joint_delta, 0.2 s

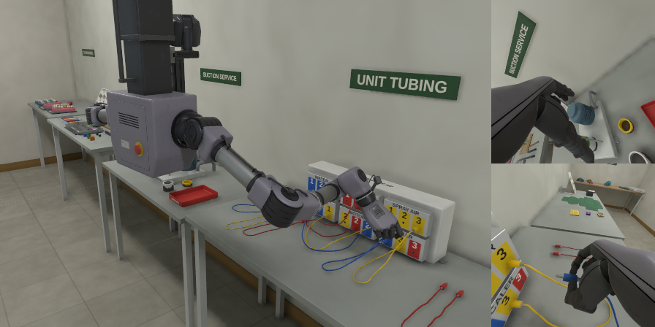R joints -7 64 97 24 -84 132, 423 -692 135, 42 -9 -90, -38 -92 -9, 2, tips 16 34 108, 22 57 110, 5 45 63, -12 43 56, -28 40 51. L joints -2 81 132 36 -77 47, 469 482 298, 9 34 -94, -98 -12 -14, 96, tips 15 12 123, 26 -105 124, 5 -106 125, -16 -106 122, -40 -102 103. Torso joints 460. Base. Camera -694 -1105 730, 69 66 -31, 69 -72 1

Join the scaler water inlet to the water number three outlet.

R589385535398409426498t501509496i499491495m500500499r500499501l500499501 L500500500500501500500
